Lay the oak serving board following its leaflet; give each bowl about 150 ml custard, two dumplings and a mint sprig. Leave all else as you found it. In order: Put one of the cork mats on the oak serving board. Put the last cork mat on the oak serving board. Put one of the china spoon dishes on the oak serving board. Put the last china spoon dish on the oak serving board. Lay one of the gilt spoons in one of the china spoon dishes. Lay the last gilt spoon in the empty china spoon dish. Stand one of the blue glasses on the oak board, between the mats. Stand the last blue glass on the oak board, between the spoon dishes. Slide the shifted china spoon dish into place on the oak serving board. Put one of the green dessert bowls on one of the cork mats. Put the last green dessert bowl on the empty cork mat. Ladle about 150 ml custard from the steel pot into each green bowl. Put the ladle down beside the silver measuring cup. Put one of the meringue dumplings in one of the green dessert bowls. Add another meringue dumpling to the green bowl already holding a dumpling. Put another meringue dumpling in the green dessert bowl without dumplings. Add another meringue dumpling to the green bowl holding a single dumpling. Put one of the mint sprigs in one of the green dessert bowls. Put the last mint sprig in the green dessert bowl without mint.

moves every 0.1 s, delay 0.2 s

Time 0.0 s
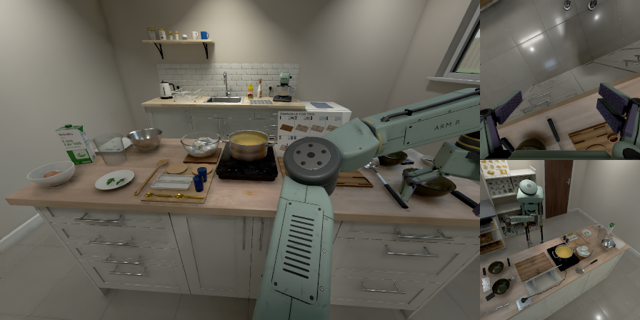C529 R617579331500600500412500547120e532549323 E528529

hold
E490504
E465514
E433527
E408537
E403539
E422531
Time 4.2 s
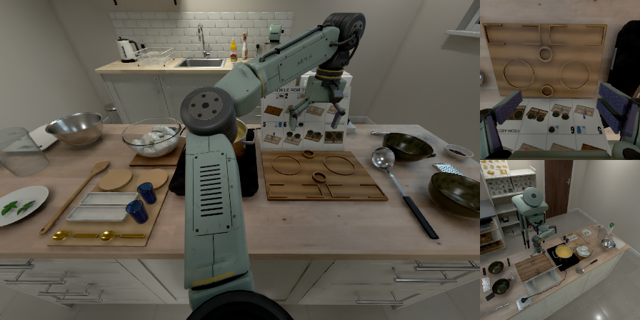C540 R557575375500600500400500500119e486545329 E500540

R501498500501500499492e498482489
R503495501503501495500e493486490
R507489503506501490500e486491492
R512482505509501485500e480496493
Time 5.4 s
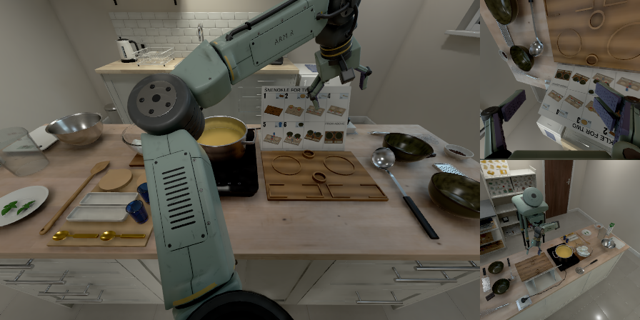C540 R574547381553578535415550516112e470538320 E500540

R520442502517502480500e493502498
R518438500517502479500e494501498
R516435497517503479500e495501499
R513433494517503479500e496501499
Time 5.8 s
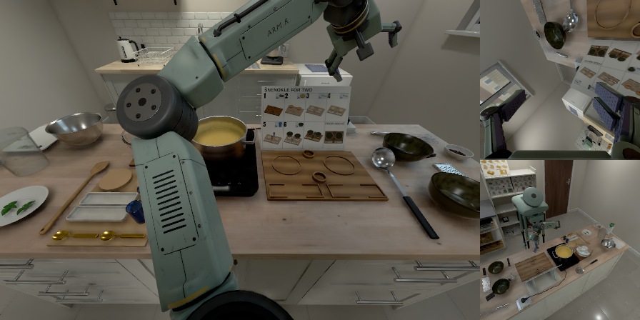C540 R582523382572549548433567532112e467538318 E500540

R511431491517504479500e499501500
R508430489517504480500e500501500
R505432486517504480500e501500501
R501431482517504480500e501500501
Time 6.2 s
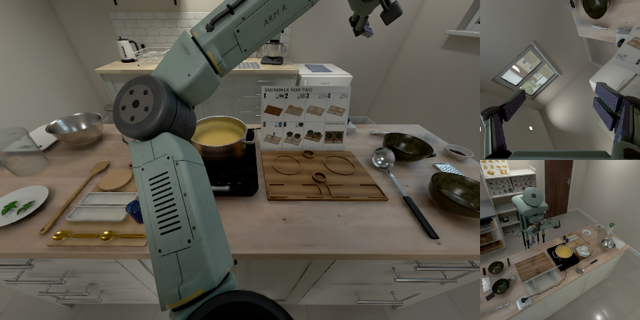C540 R587494379584515552455573552112e467537318 E500540

R498433479516504481500e502501501
R494432477516505480500e504500502
R491434474517506480500e504501502
R487437472517505481500e505501503
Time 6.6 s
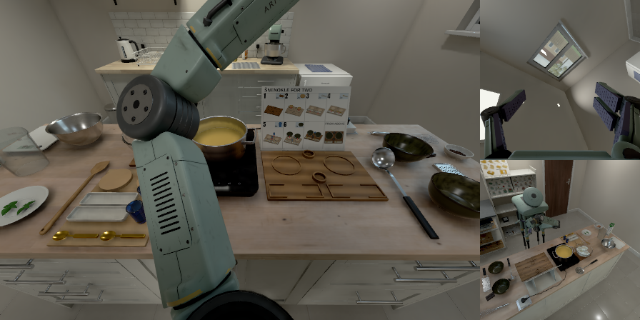C540 R586466370587480546479568570112e468537319 E500540

R484439470517505481500e506501504
R481441468516506481500e507501504
R476442466517506480500e509502505
R472445465517506480500e510501504
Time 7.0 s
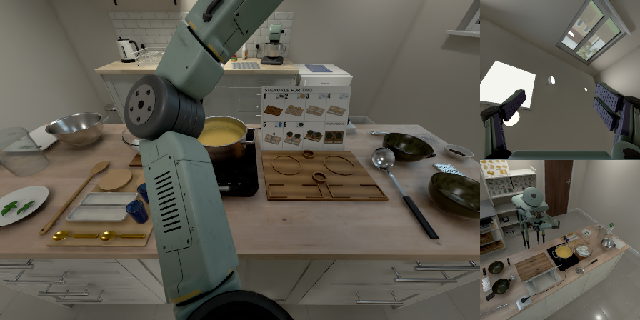C540 R580441357580449530501552586112e470537320 E500540

R468448463517506480500
R466453463517506481500
R462457463518506481500
R459461462518506481500e507495500
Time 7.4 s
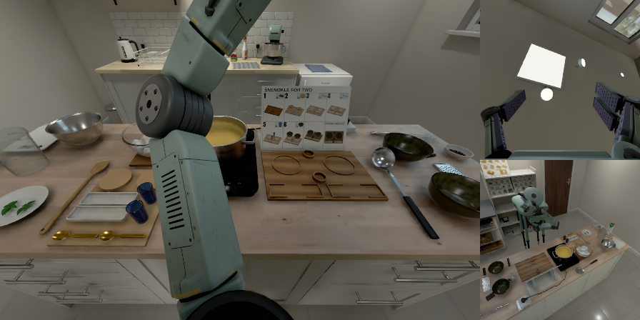C540 R567419342564424509520527594112e473537320 E500540

R456466462518507481500e512501505
R456474466517506481500e514502506
R453479466517506481500e516503507
R451484468517506481500
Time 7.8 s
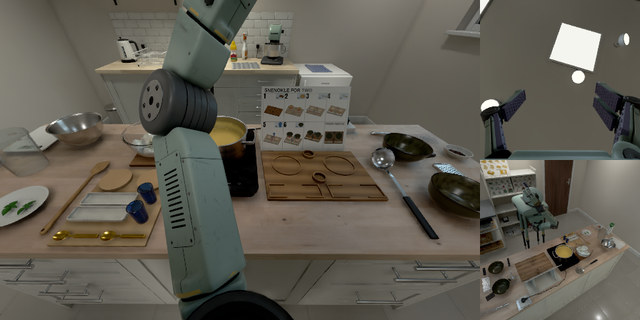C540 R549405326542411483531496595112e476535320 E500540

R451490471518505481500
R450496475518505480500
R450501478518505480500
R450508482518504480500
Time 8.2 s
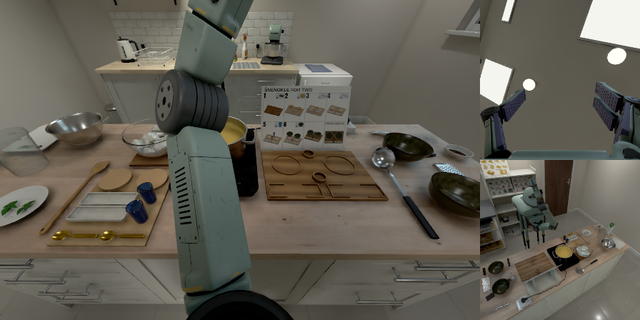C540 R529401314516411458532464588112e481535322 E500540

R451515487518503480500e510498501
R453521494517503480500e510499501
R456528501517503480500e512500502
R459536509516503479500e515502504
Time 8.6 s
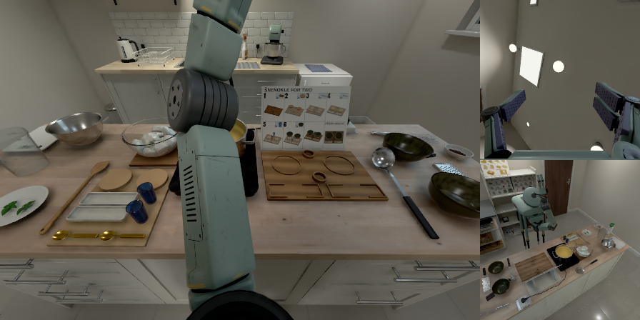C540 R508406308490423437522436574112e484535322 E500540

R462544517516502478500
R468550526514502479500
R472554532512503479500
R476555536510504479500
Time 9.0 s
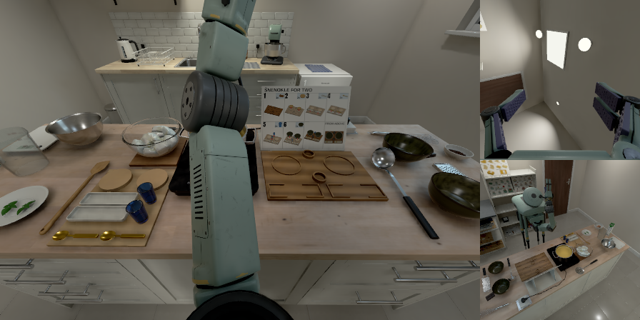C540 R492423314469445423502418557112e490537325 E500540

R477555537508504479500
R476555536506505479500
R473554535504506479500
R470554534503507478500
